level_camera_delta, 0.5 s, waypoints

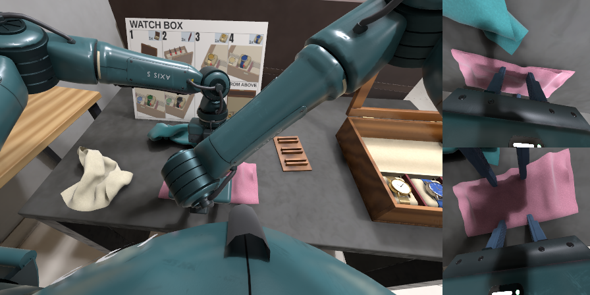R -34 408 210, 3 93 36, 100 0 -9, 44. L -23 406 300, -2 96 -29, 100 -1 -10, 44. Base. Head 6 49. Camera 429, 0 75 66, 100 0 0

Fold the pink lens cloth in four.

R500508500 L500507500 B500500500 E500500
